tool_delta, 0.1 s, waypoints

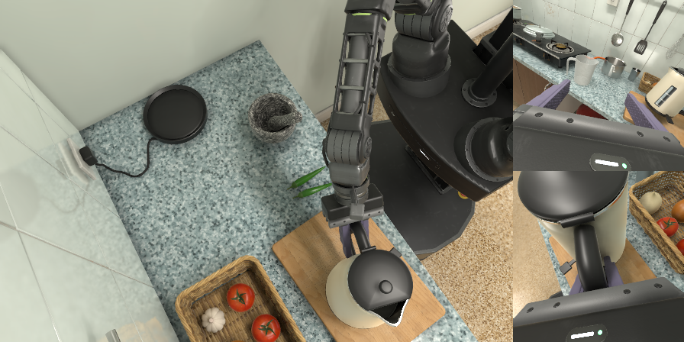R 169 932 181, 14 82 -55, -97 -1 -26, 24. L 632 858 83, -57 29 -76, -81 -7 58, 110. Camera 1096, -4 93 36, 100 4 0

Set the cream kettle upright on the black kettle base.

R492509479502501498476 L500500499500500500500
